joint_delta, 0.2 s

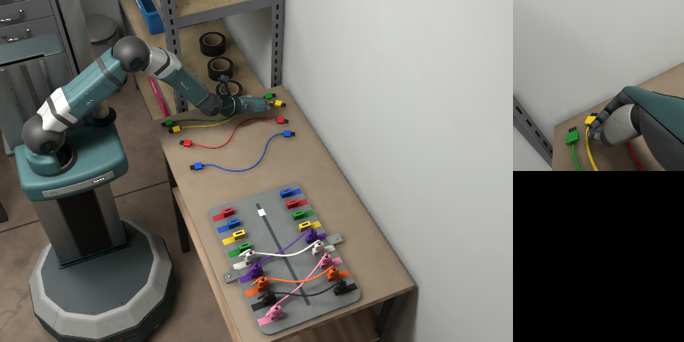R joints -94 52 96 -32 68, -32 715 41, -61 58 -55, 69 73 0, 0, tips 15 38 124, 16 55 125, 6 44 74. Torso joints 563. Base. Camera 1350 121 1434, -60 25 -76, 38 92 0

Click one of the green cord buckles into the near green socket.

R493500499501502500t500500500i499500500m499500500 B500500500
